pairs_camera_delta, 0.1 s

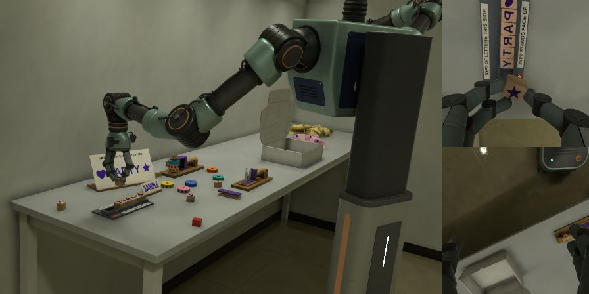R 513 -216 1977, -8 97 22, -83 6 -56, 126, tips 0 -75 146, 12 74 147, -12 74 147. L -326 95 1533, -2 99 15, 86 10 -51, 16, tips 0 18 145, 12 -20 147, -12 -11 144. Base. Camera 1346, 8 -97 -22

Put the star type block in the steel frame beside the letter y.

R: position x=+0 y=+0 z=+1 rotation rx=-0.1 ry=+0.0 rz=-0.1 index index_x=+0 index_y=+0 index_z=+0 middle middle_x=+0 middle_y=+0 middle_z=+0 | L: position x=-16 y=+37 z=+4 rotation rx=-3.0 ry=-12.7 rz=-3.6 grip=-15 thumb thumb_x=+0 thumb_y=-8 thumb_z=-2 index index_x=+0 index_y=+12 index_z=-4 middle middle_x=+0 middle_y=-1 middle_z=+0 | base forward=+0 left=+0 turn_left=+0.0
